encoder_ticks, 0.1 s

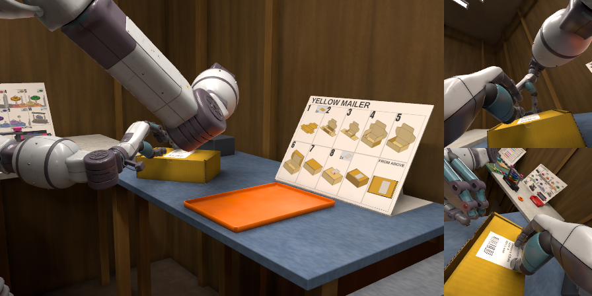R joints 58 15 -35 75 70 -91 -68, 724 -12 99, 0 2 -100, -20 98 2, 34, tips 22 31 153, 30 85 155, 6 86 154. L joints 38 24 -78 107 102 87 -72, 576 -42 124, 93 -1 -37, -36 -26 -90, 16, tips 21 -40 153, 30 -77 155, 6 -76 155. Torso joints 529. Base. Camera -427 -907 362, 83 53 -19, 54 -84 0
2712,2219,1652,2896,2848,1016,1274,34,22,31,153,30,85,155,6,86,154,2477,2323,1155,3263,3210,3033,1225,16,21,-40,153,30,-77,155,6,-76,155,529,0,0,2048

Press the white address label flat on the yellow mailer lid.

2721,2230,1679,2908,2875,996,1309,34,22,30,154,30,85,155,6,86,154,2478,2323,1155,3263,3209,3034,1223,16,22,-40,153,30,-77,155,6,-76,155,529,0,0,2048
